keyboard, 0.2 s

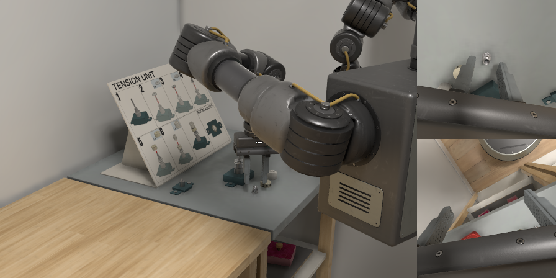R 346 446 1336, 14 99 -2, -73 9 -67, 110. L 125 597 1403, 0 100 0, -99 0 -15, 34. Camera 637, 0 33 94, 100 -1 0

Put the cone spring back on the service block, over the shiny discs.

L> f14
